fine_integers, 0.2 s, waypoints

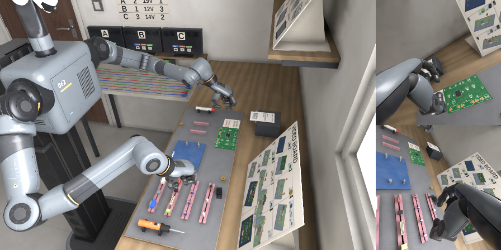R 540 -137 945, 0 0 -100, 72 70 0, 16, tips 17 23 108, 26 67 108, 6 44 75, -13 40 67. L 610 311 961, 0 -6 -100, -99 -14 1, 12, tips 18 -26 106, 26 -64 107, 6 -44 73, -13 -40 65. Base. Camera 752 -691 1653, -24 75 -61, 96 26 -6
53978,-13728,94502,-12206,-28904,-8,1616,1731,2293,10803,2584,6742,10846,560,4377,7494,-1312,4042,6656,60966,31069,96093,23421,-20259,593,1198,1777,-2560,10626,2560,-6437,10694,560,-4380,7339,-1313,-4020,6539,0,0,0

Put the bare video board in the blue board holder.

53987,-13782,94488,-12206,-28897,-13,1612,1737,2394,10804,2653,6861,10894,560,4362,7507,-1316,4068,6671,62793,30006,92476,23682,-19954,791,1873,1751,-2242,10769,2580,-7052,10921,560,-4430,7480,-1306,-4073,6662,4,0,-2
